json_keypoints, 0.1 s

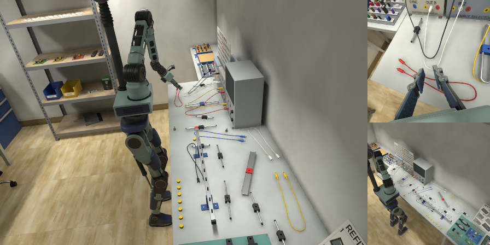R 273 431 93, 50 28 -82, 50 -87 1, 27. Base. Camera 274 -1473 994, 0 84 -55, 99 -7 -10
{"arm": {"points": [212.3, 396.8, 190.9, 261.1, 451.0, 92.7, 284.4, 410.7, 93.1]}, "base": [0.0, 0.0, 0.000]}

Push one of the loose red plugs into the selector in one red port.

{"arm": {"points": [233.4, 440.7, 192.6, 263.7, 503.2, 92.0, 296.1, 469.8, 91.8]}, "base": [0.2, 0.0, 0.000]}
